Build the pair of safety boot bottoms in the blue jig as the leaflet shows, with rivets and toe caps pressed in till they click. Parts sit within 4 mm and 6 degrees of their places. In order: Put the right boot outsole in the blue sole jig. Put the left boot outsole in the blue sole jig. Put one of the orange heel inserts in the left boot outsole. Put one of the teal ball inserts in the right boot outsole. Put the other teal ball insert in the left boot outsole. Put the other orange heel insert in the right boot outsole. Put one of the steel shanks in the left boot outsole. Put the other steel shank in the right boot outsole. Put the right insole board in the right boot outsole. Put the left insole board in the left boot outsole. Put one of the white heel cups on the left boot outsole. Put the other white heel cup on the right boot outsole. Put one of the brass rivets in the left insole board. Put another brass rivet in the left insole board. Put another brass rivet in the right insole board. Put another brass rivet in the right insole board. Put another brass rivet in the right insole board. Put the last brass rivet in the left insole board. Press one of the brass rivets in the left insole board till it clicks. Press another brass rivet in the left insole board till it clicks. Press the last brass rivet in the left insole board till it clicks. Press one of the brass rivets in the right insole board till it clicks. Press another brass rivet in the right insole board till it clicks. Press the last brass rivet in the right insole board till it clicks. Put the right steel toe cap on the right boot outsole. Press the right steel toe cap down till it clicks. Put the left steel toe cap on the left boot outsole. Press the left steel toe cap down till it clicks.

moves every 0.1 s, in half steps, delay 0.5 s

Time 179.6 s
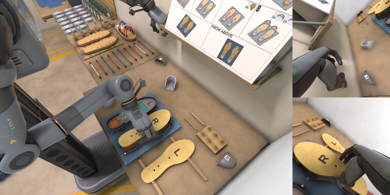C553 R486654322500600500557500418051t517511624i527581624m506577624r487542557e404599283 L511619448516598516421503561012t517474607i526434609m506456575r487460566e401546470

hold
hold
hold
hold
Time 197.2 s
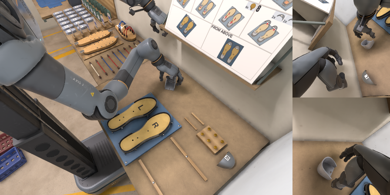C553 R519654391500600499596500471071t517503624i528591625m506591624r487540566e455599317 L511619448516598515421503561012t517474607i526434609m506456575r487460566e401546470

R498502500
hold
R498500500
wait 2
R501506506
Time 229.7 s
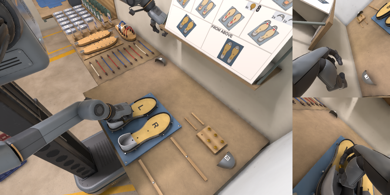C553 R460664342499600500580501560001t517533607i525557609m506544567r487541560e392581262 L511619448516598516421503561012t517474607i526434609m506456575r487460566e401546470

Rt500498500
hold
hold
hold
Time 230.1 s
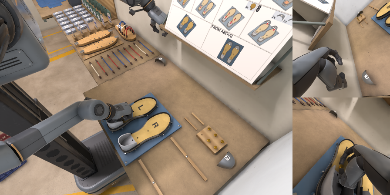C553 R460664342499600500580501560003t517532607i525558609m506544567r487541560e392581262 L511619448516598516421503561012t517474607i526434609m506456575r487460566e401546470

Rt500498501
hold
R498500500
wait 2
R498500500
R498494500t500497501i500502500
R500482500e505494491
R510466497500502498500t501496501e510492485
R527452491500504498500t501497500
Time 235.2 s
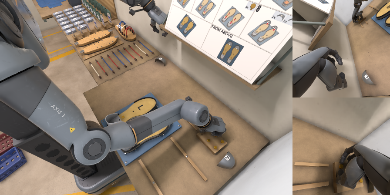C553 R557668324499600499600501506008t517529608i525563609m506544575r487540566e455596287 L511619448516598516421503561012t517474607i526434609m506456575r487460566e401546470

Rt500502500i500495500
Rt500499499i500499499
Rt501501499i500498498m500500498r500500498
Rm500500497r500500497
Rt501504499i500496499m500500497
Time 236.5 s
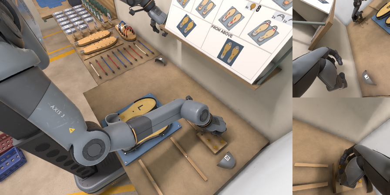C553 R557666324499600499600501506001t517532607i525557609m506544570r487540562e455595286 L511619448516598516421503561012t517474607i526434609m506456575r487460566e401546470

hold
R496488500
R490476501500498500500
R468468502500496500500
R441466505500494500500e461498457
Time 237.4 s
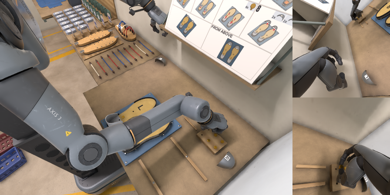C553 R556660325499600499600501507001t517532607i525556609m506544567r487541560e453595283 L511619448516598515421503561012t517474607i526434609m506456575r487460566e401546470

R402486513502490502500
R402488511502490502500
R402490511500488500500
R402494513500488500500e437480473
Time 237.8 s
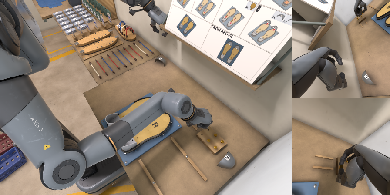C553 R538654327500600499599500514001t517532607i525556609m506544567r487541560e442595274 L511619448516598515421503561012t517474607i526434609m506456575r487460566e401546470

R402498513500488502500
R402500513500488502500
R404502513500488500500
R404504513500490500500
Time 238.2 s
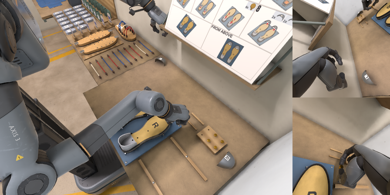C553 R517651329499600500598501522001t517532607i525556609m506544567r487541560e426593267 L511619448516598515421503561012t517474607i526434609m506456575r487460566e401546470

R402508511500490502500
R402510511500488502500
R404512513502488500500
R406516512502490500500e442464498
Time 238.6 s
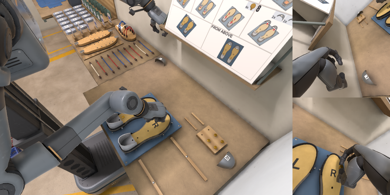C553 R497650332499600499595501530001t517532607i525556609m506544567r487541560e412589262 L511619448516598515421503561012t517474607i526434609m506456575r487460566e401546470

R416524511500490500500
R433532509500492500500
R461532506
R484528502500498502500
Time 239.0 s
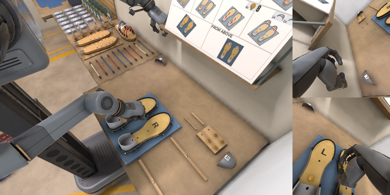C553 R473652335499600499592501539001t517532607i525556609m506544567r487541560e396582260 L511619448516598515421503561012t517474607i526434609m506456575r487460566e401546470

R496516500
hold
hold
hold
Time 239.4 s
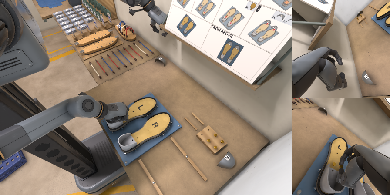C553 R456657338500600500589500545001t517532607i525556609m506544567r487541560e385576262 L511619448516598515421503561012t517474607i526434609m506456575r487460566e401546470

R500500500
R502504502
R502506502
R502508502
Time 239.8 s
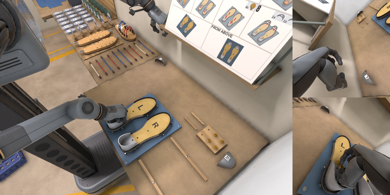C553 R455660338499600499589501545001t517532607i525556609m506544567r487541560e384576263 L511619448516598516421503561012t517474607i526434609m506456575r487460566e401546470

R502508502
R500508500
hold
R500504500
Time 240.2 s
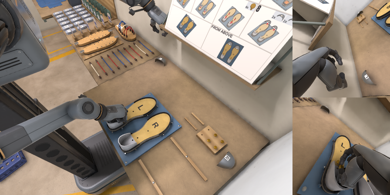C553 R455661338499600499589501545001t517532607i525556609m506544567r487541560e384577263 L511619448516598516421503561012t517474607i526434609m506456575r487460566e401546470

R500504500
R500504500
R500504500
hold
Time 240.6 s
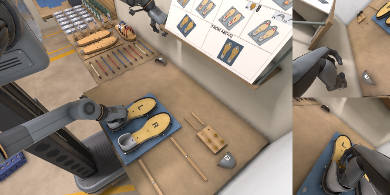C553 R456662338499600499589501545001t517532607i525556609m506544567r487541560e384578264 L511619448516598516421503561012t517474607i526434609m506456575r487460566e401546470

hold
R500500500
hold
hold
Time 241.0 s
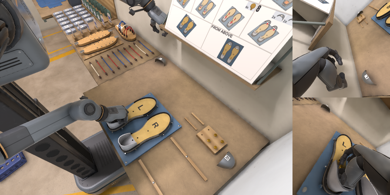C553 R456663338499600499589501545001t517532607i525556609m506544567r487541560e384578264 L511619448516598516421503561012t517474607i526434609m506456575r487460566e401546470

hold
hold
hold
Rt501502499i500499499
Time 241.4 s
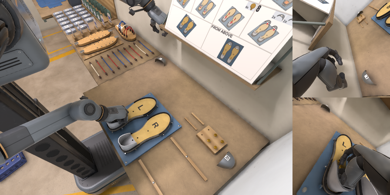C553 R456663338499600499589501545001t517532607i525556609m506544567r487541560e384578264 L511619448516598516421503561012t517474607i526434609m506456575r487460566e401546470

Rt500499500i500499500
Ri500501500
Rt500498500i500502500
R500500500t500498500i500503500
Rt500497500i500504500
Rt500498500
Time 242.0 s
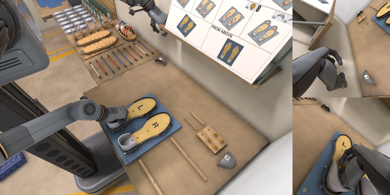C553 R456663338499600499589501545001t517532607i525556609m506544567r487541560e384578264 L511619448516598516421503561012t517474607i526434609m506456575r487460566e401546470

Rt500499500i500503501
Ri500503501
R502498500t500501500
R502496500
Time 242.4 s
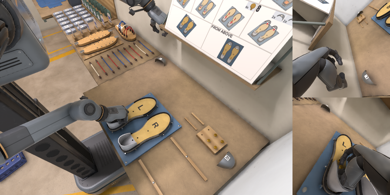C553 R456663338499600499589501545004t517530607i525558609m506544567r487541560e384578264 L511619448516598516421503561012t517474607i526434609m506456575r487460566e401546470

R502496502i500502501
R502498502
hold
hold
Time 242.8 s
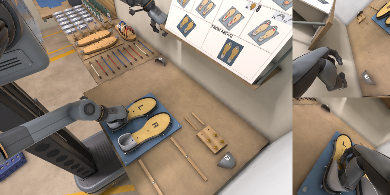C553 R456663338499600499589501545007t517528607i525560609m506544567r487541560e384578264 L511619448516598516421503561012t517474607i526434609m506456575r487460566e401546470

hold
hold
R502486500t500498500i500503501
R506472499
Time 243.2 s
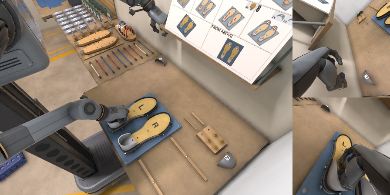C553 R456663338499600499589501545006t517529607i525561609m506544567r487541560e384578264 L511619448516598516421503561012t517474607i526434609m506456575r487460566e401546470

R519454492500502500500t500499500i500503500m500500502r500500502
R538442484502506500500t500501500i500501499m500500505r500499504
R563452477502508500500m500500506r500499505
R586470471500510500500
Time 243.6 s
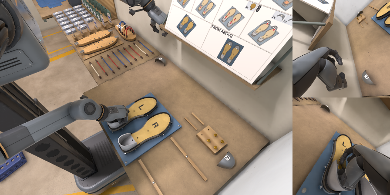C553 R456662338499600499589501545006t517529607i525561609m506544567r487541560e384578264 L511619448516598516421503561012t517474607i526434609m506456575r487460566e401546470

R596480469498510500500m500500503r500500503
R598484469500512500500e566520485
R596488469500512500500
R594490468498512500500
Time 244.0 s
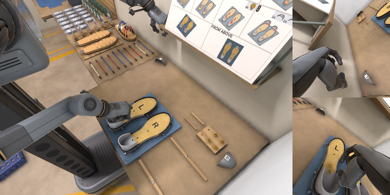C553 R461653337499600500590501543009t517528607i526564609m506543569r487541562e386576260 L511619448516598515421503561012t517474607i526434609m506456575r487460566e401546470

R594494468498512498500
R596496469500510498500
R596500467500510500500
R598502467500512500500
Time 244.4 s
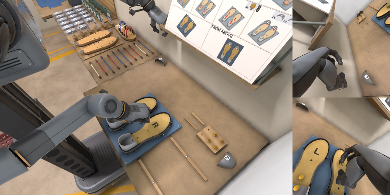C553 R483648329499600500594501535008t517529607i526564609m506543574r487540567e399580257 L511619448516598516421503561012t517474607i526434609m506456575r487460566e401546470

R596506469500512498500
R594508468500512498500e565508511
R596512469500512500500
R596514469498512500500
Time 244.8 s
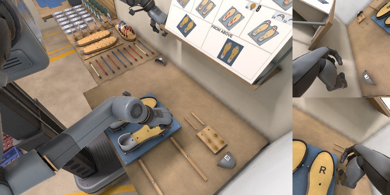C553 R504647322499600500596501527008t517529607i526564609m506543575r487540567e413584256 L511619448516598516421503561012t517474607i526434609m506456575r487460566e401546470

R596516469498512498500
R592520470500510498500
R582526473500510498500
R567532477500508498500
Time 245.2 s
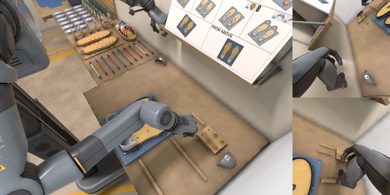C553 R523648316499600501598501519008t517529607i526564609m506543575r487540567e427586258 L511619448516598516421503561012t517474607i526434609m506456575r487460566e401546470

R540534486
R515530496498502500500
hold
R498504502
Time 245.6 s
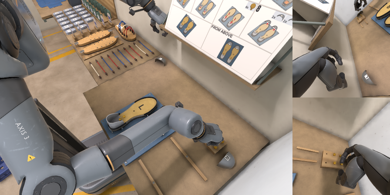C553 R547653308499600501600501509008t517529607i526564609m506543575r487540567e442588264 L511619448516598516421503561012t517474607i526434609m506456575r487460566e401546470

hold
hold
R499508510
R498516522
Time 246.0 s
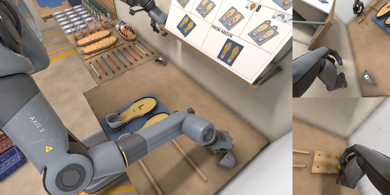C553 R554659305499600500600501506008t517529607i526564609m506543575r487540567e449589270 L511619448516598516421503561012t517474607i526434609m506456575r487460566e401546470

R497526526
R497534524
R498532516
R499526506
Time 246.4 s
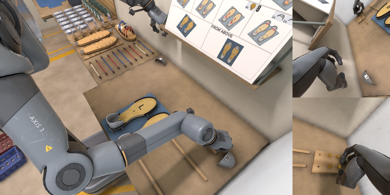C553 R554659305499600500600501506008t517529607i526564609m506543575r487540567e449590270 L511619448516598516421503561012t517474607i526434609m506456575r487460566e401546470

R500514500
hold
hold
Rt501502500i500497500
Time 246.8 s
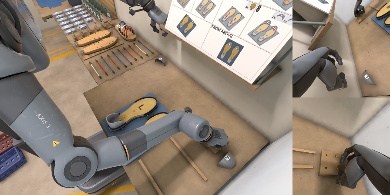C553 R554665310499600500600501506008t517529607i526564609m506543575r487540567e450592275 L511619448516598516421503561012t517474607i526434609m506456575r487460566e401546470

R500500500t500504500i499495500
hold
Rt500503500i500495500
Rt500502500i499495500
Rt500497500i500499500
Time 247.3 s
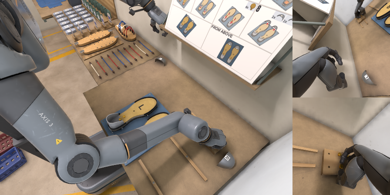C553 R554668311499600500600501506008t517529607i526564609m506543575r487540567e450593277 L511619448516598516421503561012t517474607i526434609m506456575r487460566e401546470

Rt501500499i500499499m500500499r500500499
Rt501501498i500499498m500500497r500500497
R500498500t501503499i500497499
R500490500i500497499m500500497r500500497
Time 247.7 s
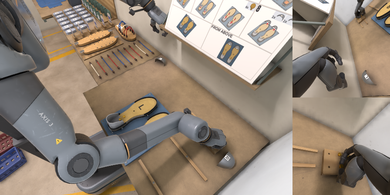C553 R554668311499600500600501506003t517532607i525559609m506543575r487540567e450593277 L511619448516598516421503561012t517474607i526434609m506456575r487460566e401546470

R500482500m500500497r500500497
R498480500t500503500i500497499m500500497r500500497
R498482498m500500497
R500488500r500501498
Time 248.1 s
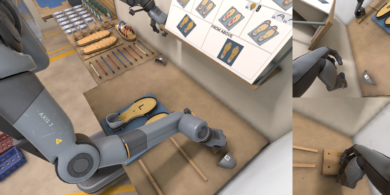C553 R554668311499600500600501506002t518531607i525557608m506543573r487540566e450593277 L511619448516598516421503561012t517474607i526434609m506456575r487460566e401546470

Rm500501498
hold
hold
R488492499500498500500
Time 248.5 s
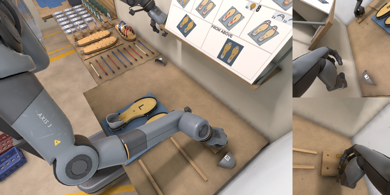C553 R554665311499600500600501506001t517532607i525556609m506544569r487540562e450593276 L511619448516598516421503561012t517474607i526434609m506456575r487460566e401546470

R474484499500496500500
R454470501500494500500
R433458505500492500500e451484450
R419452505500490500500
